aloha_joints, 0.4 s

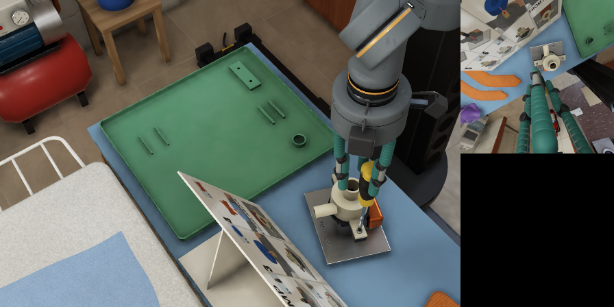R joints -32 -9 39 63 -25 91 4, 527 386 1074, 0 5 -100, 16 -99 -5, 38. Torso joints 803. Base. Camera 933 727 1862, -28 -51 -81, -83 55 -6
[-0.559, -0.153, 0.679, 1.098, -0.435, 1.595, 0.068, 0.29, 0.803, 0.000, 0.000, 0.000]

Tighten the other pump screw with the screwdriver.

[-0.550, -0.166, 0.683, 1.087, -0.435, 1.604, -0.021, 0.22, 0.803, 0.000, 0.000, 0.000]
